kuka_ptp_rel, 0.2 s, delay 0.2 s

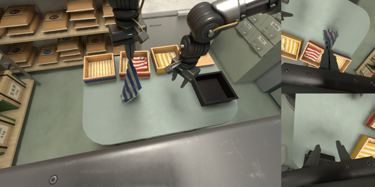R joints 106 35 -122 125 -64 -1 56, 425 -251 182, -1 0 -100, 86 50 -1, 45. L joints 127 -10 -121 91 -51 35 22, 485 -40 328, 0 0 -100, -16 99 0, 2. Torso joints 808. Camera 115 -12 686, 48 -9 -87, -18 -98 0

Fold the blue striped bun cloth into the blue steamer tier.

R: PTP_REL {A1 -0.44, A2 -0.07, A3 -0.11, A4 -0.14, A5 0.14, A6 -0.40, A7 -1.67}
L: PTP_REL {A1 0.45, A2 -0.78, A3 -0.91, A4 -0.49, A5 1.35, A6 0.67, A7 -6.32}
L: GRIP(0.0)
